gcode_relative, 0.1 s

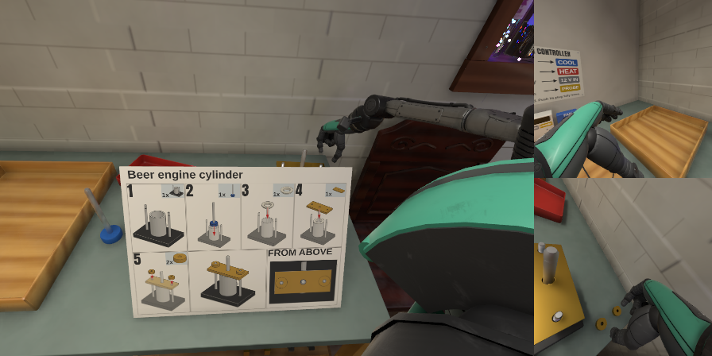R 449 -639 112, 0 -1 -100, 100 -10 0, 26, tips 15 18 125, 15 75 126, 6 44 74, -10 40 66, -21 39 59. L 485 249 204, 61 -41 -67, -78 -48 -41, 96, tips 15 12 123, 21 -106 124, 4 -106 125, -13 -107 122, -28 -104 102. Base. Head -41 37. Camera 107 -57 555, 54 -53 -65, -65 -75 6

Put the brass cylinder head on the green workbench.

T1 G91 G1 X-0.6 Y6.9 Z21.4 A-0.8 B-0.9 C-2.1 S25.7
